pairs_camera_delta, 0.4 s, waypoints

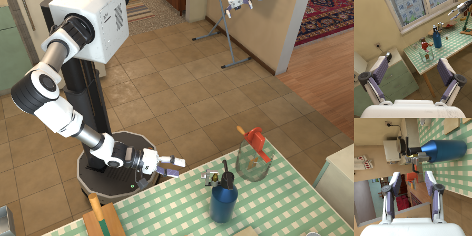R 4 173 1052, 94 25 25, -35 71 61, 50. L 309 -518 1489, 11 76 -64, -91 33 23, 96. Camera 1192, 0 -70 -71

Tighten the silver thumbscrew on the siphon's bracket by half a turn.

R: position x=+0 y=+0 z=+0 rotation rx=+0.1 ry=+0.3 rz=-0.2 | L: position x=+0 y=+0 z=+0
